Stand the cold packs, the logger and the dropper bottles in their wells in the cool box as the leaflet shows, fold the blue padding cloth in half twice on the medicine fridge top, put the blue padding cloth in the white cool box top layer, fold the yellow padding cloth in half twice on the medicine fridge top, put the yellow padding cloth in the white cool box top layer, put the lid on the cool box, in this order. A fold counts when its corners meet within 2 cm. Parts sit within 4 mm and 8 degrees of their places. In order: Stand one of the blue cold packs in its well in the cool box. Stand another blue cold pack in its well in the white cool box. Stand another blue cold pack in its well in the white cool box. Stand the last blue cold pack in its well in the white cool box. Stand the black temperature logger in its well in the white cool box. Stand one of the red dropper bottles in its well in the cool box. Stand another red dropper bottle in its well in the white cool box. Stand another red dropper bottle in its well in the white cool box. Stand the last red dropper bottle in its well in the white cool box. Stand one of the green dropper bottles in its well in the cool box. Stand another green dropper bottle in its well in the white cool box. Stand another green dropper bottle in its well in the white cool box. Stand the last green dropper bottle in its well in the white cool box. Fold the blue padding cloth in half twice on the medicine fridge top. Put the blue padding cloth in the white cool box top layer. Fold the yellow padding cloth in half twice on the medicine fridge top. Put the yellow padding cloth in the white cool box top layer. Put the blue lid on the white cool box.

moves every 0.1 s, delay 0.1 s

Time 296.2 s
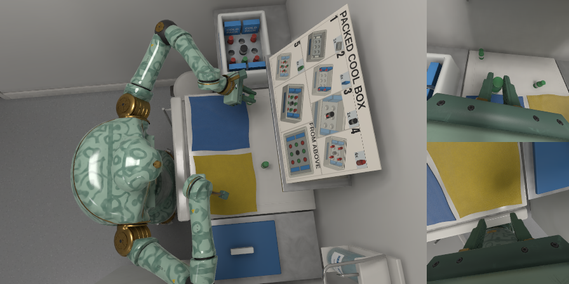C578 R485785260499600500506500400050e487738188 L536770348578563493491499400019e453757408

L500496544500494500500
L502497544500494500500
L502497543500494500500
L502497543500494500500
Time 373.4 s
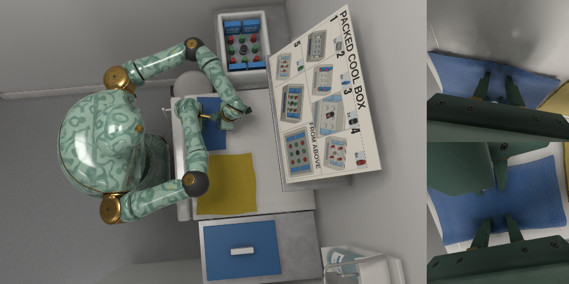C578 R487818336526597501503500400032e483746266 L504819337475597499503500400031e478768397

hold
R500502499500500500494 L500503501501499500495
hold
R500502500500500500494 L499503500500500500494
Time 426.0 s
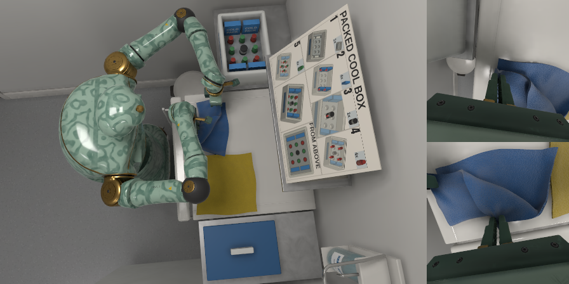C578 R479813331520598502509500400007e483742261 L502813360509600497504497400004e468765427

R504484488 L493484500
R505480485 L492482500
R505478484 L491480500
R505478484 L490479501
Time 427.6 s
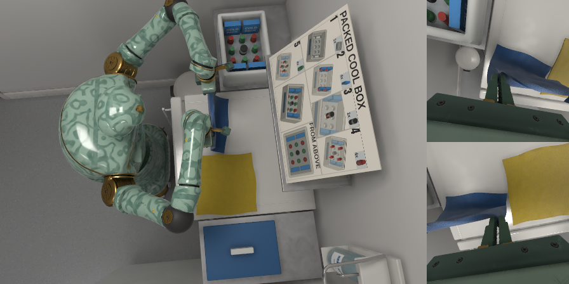C578 R495779312520598502509500400007e471728239 L497778361514599499507498400004e463744424

R516479491 L510479503502499498500
R518480492 L511480504502499498500
R519481494 L512481504
R520481495 L513482504
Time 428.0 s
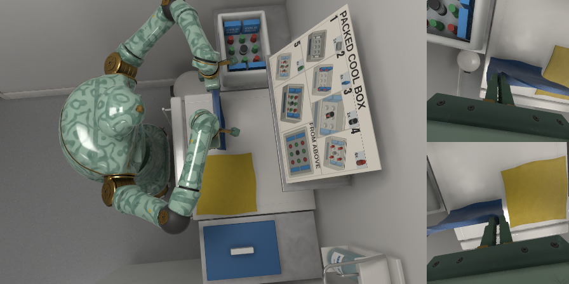C578 R502770309520598503510501400008e469725239 L501769361517599500509499400004e462739421

R520481498499500499495 L514483502
R516486500 L511487501
hold
R501498500 L501498499
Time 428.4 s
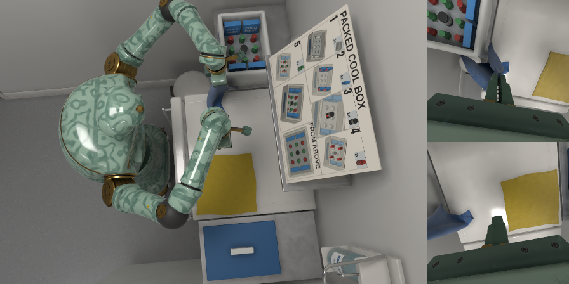C578 R510763308520598502510500400000e468723243 L507763362517599502509500400004e461734418

hold
hold
hold
hold
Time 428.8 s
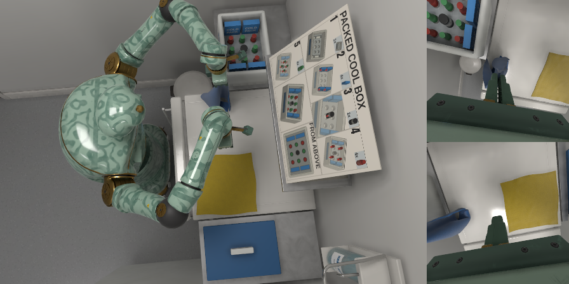C578 R510763308520598502509500400000e468723243 L507762362517599502509500400004e461734417

hold
hold
hold
hold
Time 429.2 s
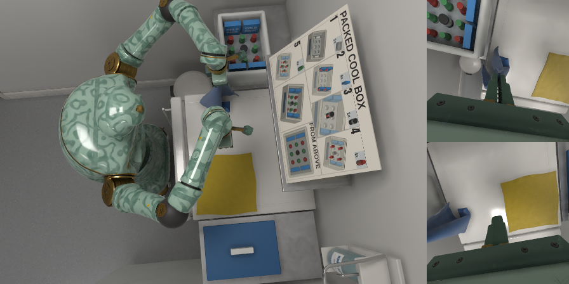C578 R510763308520598502509500400000e468723243 L507763362517599502509500400004e461734417

hold
hold
hold
hold
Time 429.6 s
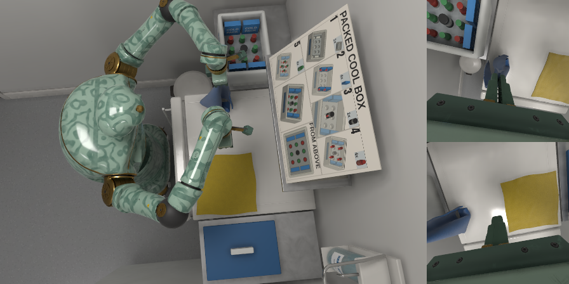C578 R510763308520598502509500400000e468723243 L507763362517599502509500400004e461734417

hold
hold
hold
hold
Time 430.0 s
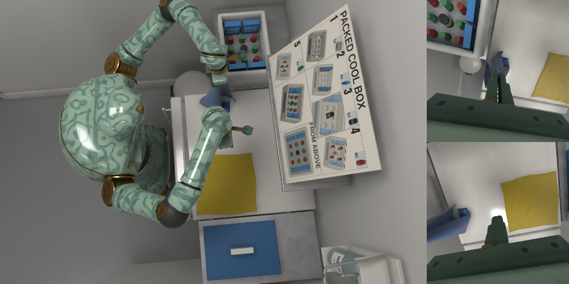C578 R510763308520598502509500400000e468723243 L507763362517599502509500400004e461734417

hold
hold
hold
hold
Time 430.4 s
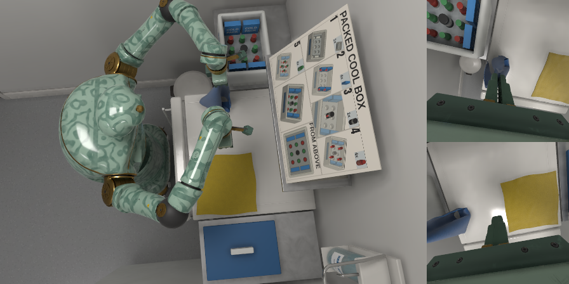C578 R510763308520598502509500400000e468723243 L507763362517599502509500400004e461734417

hold
hold
hold
hold
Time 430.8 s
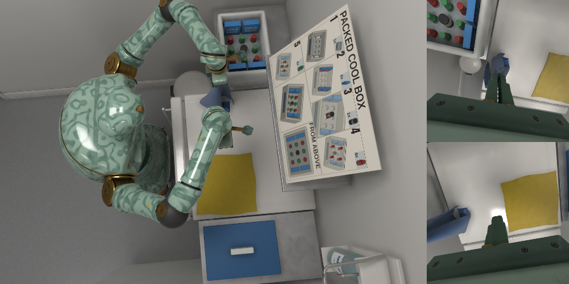C578 R510763308520598502509500400000e468723243 L507763362517599502509500400004e461734417

hold
hold
hold
hold
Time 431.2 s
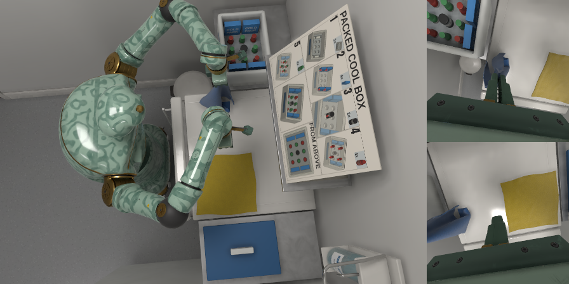C578 R510763308520598502509500400000e468723243 L507763362517599502509500400004e461734417

hold
hold
hold
hold
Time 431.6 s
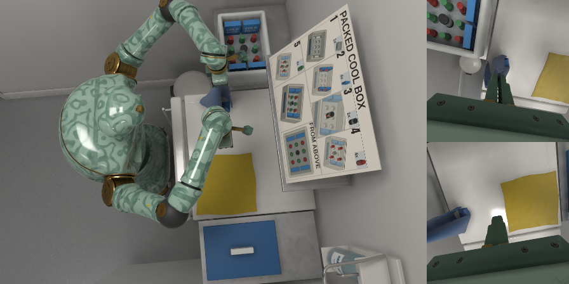C578 R510763308520598502509500400000e468723243 L507763362517599502509500400004e461734417

hold
hold
hold
hold
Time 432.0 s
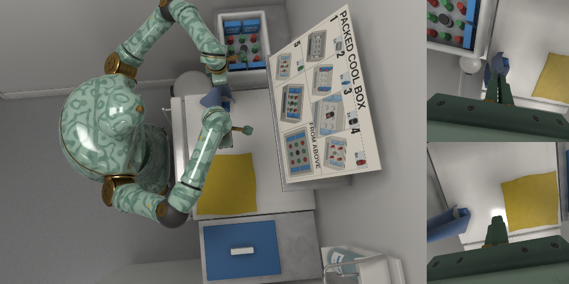C578 R510763308520598502509500400000e468723243 L507763362517599502509500400004e461734417

hold
hold
hold
hold
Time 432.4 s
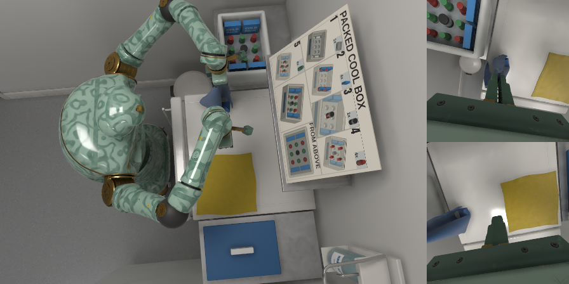C578 R510763308520598502509500400000e468723243 L507763362517599502509500400004e461734417

hold
hold
hold
hold
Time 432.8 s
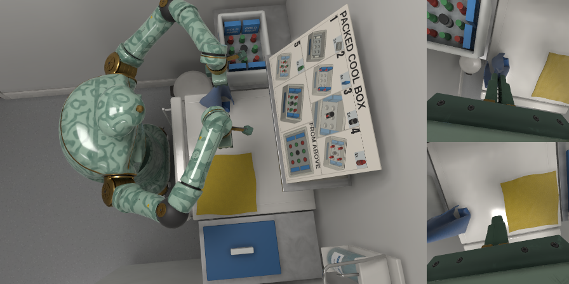C578 R510763308520598502509500400000e468723243 L507763362517599502509500400004e461734417

hold
R499502501501503502515
R499506503502507504525
R499510505504511506500
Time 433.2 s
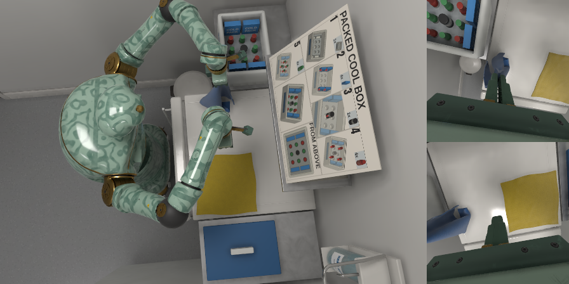C578 R510763308520598502509500400000e468723243 L507763362517599502509500400004e461734417

R499512506505513507510
R499513506505515508500
R499513507504515508510
R499513507505515508500
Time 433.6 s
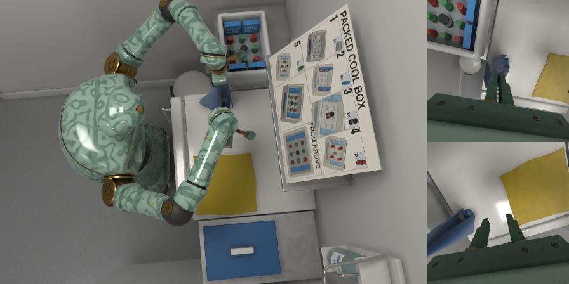C578 R510768311510599505489506401035e472727245 L507763362517599502509500400004e461734417

R499513507505514508500
R499513506505514508500
R498513507505514508500
R499512507505515508500
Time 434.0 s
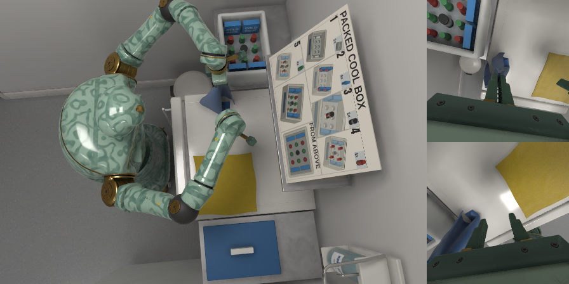C578 R510774314499599510468510406045e476732246 L507763362517599502509500400004e461734417

R499512507505515508500
R499513508505515508500
R499513508505514508500
R500513508505514508500
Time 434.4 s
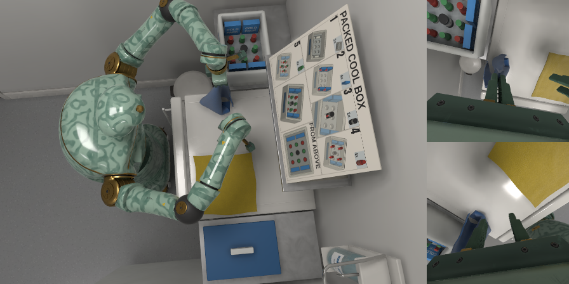C578 R510779317491598518447510416045e479738245 L507763362517599502509500400004e461734417

R500512507505514508500
R500512508505515508500
R500512509505515508500
R500512510505514508500
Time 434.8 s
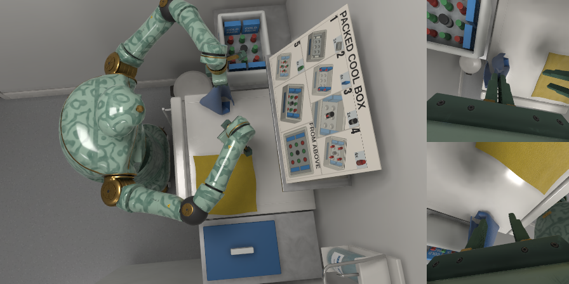C578 R510785320483595527429508430045e482744244 L507763362517599502509500400004e461734417

R500510511506514508500
R501510512505515508500
R503510514505515507500
R504511519508514506500
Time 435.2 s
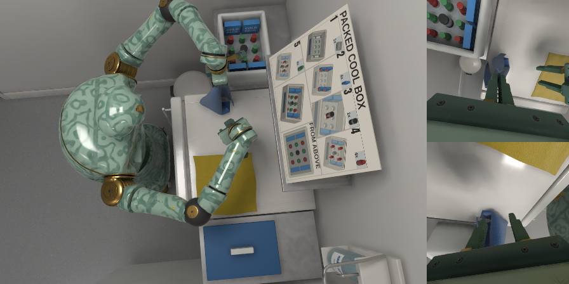C578 R511790325479590538415502447045e485751243 L507763362517599502509500400004e461734417

R506512524511513504500
R507512527512512503500
R508510530512512503500
R509509532512513502500
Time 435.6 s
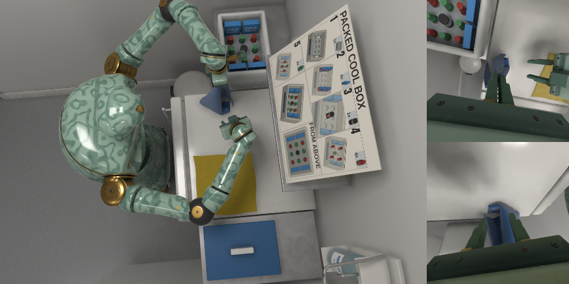C578 R513795334481583553406501465045e487759243 L507763362517599502509500400004e461734417

R510509533512513502500
R509508531511512502500
R508506526510510502500
R505504519507507501500
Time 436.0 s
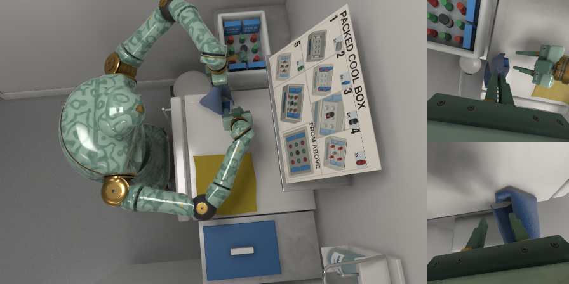C578 R517799348488573568402500483045e489768247 L507763362517599502509500400004e461734417

R503503513505505500500
hold
R500500502
R500499500
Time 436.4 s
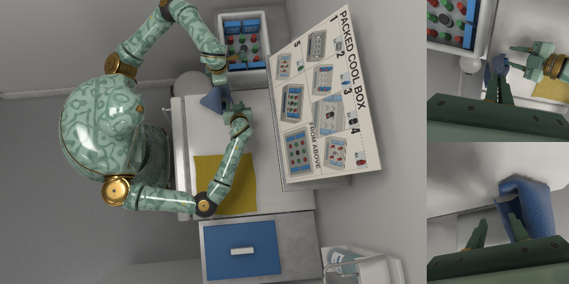C578 R518800354493567574400500490045e490772249 L507763362517599502509500400004e461734417

hold
hold
hold
hold
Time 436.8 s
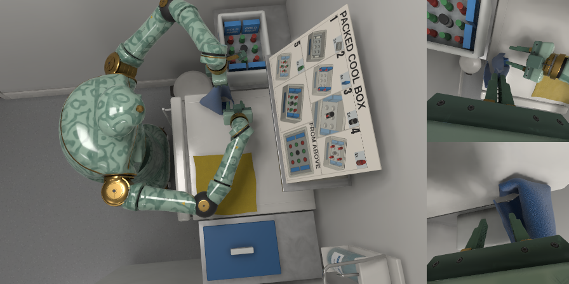C578 R519800354493567574400500490045e490772249 L507763362517599502509500400004e461734417

R499502502
R499504505e500499503
R498507507
R498507509
R497509510
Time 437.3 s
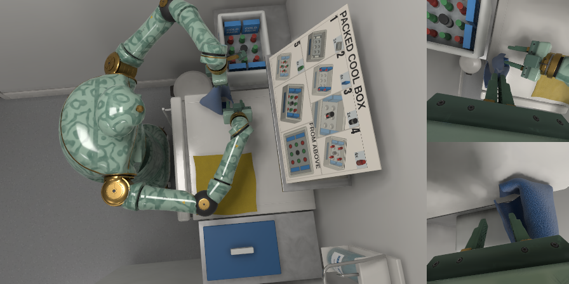C578 R519801355493567574400500490045e490772250 L507763362517599502509500400004e461734417

R498509510
R498509510
R498509509
R498508508
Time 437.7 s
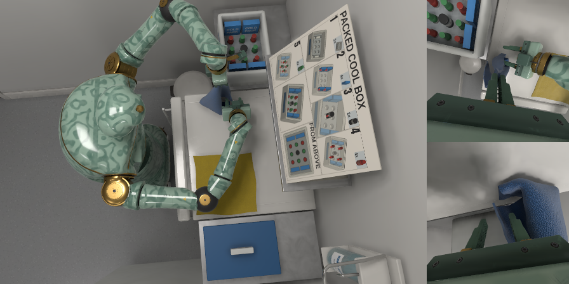C578 R518806359493567574400500490045e490774254 L507763362517599502509500400004e461734417

R498507508
R498505506
R499503503
R499501501
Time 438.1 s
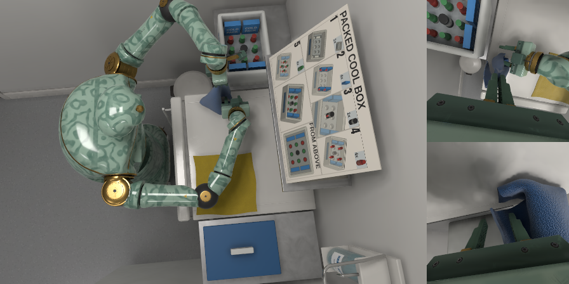C578 R517809363493567574400500490045e490776256 L507763362517599502509500400004e461734417

hold
hold
R499499500500500500460
R499499500500500500460
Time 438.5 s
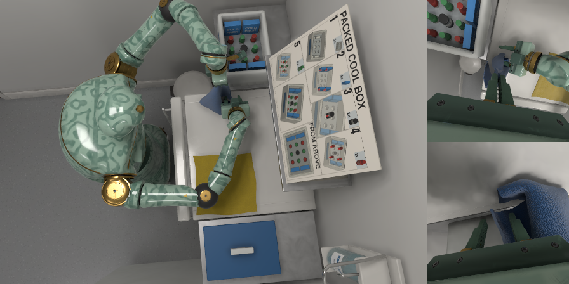C578 R517810363493567574400500490045e490776257 L507763362517599502509500400004e461734417

R499499500500500500472
hold
hold
hold
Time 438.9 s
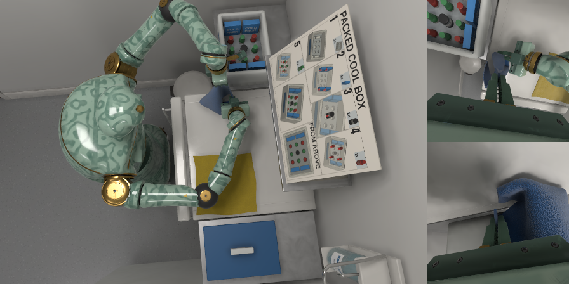C578 R517810363493567574400500490003e490776257 L507763362517599502509500400004e461734417

hold
hold
hold
R500498495499501499500
R500497490498501499500 L500498500
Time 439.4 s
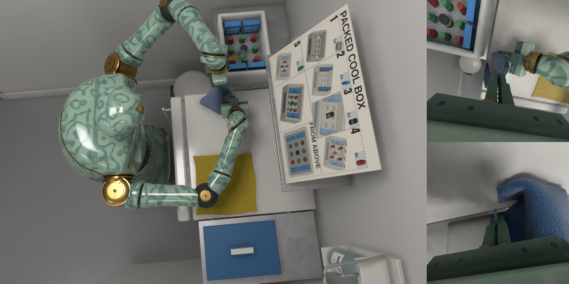C578 R517810363493567574400500491003e490776257 L507763362517599502509500400004e461734417

R500494484496500499500
R500492480494500498500 L500497500
R499491479493500498500 L500497500
R499490478493500498500
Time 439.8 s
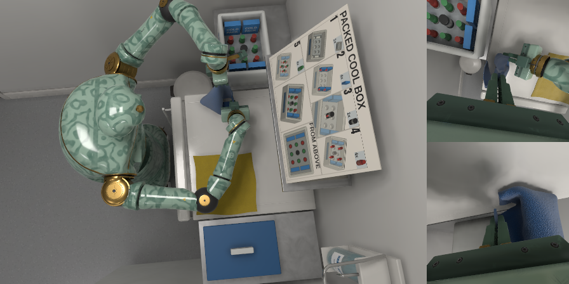C578 R517807356496572569400502491003e490773252 L508762362517599502509500400004e461733417

R499489479493500498500 L500498500
R500488480493500498500 L500497500
R499487481493500499500 L500497500
R499486481493500499500 L500497500
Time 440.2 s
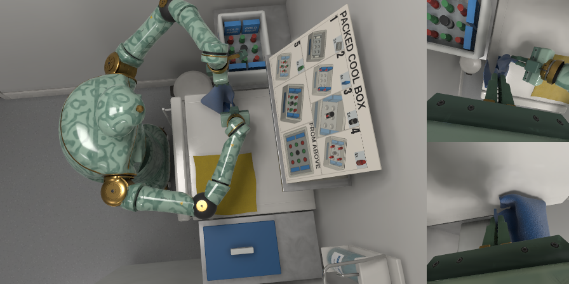C578 R517804349497578563400504491003e489766248 L508761362517599502509500400004e461733417

R499485482493500498500
R500485482493500498500 L500498500
R499485482493501498500 L501497500
R499484483494501498500
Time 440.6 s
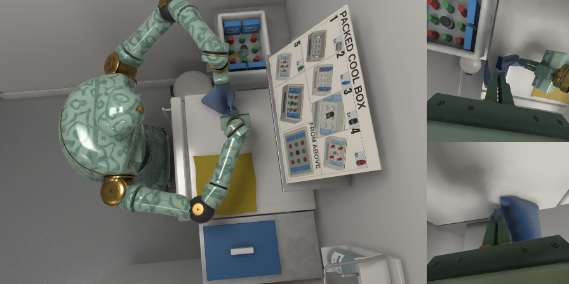C578 R518797340500584554401506491003e487758245 L508760362517599502509500400004e461732416

R499483484494500498500 L500497500
R500482484493500498500
R500482485493501498500 L500497500
R499481486493501498500
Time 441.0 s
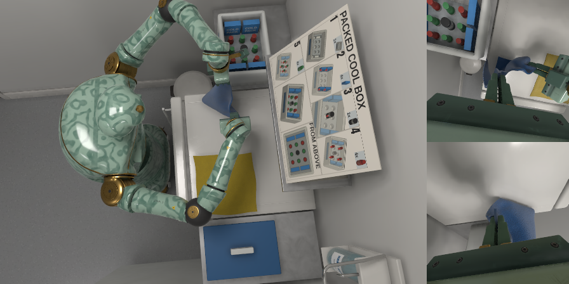C578 R517791334502588547401508491003e485751243 L509760362517599502509500400004e461732416

R498481486493501498500 L500497500
R498480487493500498500 L500498500
R499479487493500498500 L500498500
R499479488493501498500 L500498500
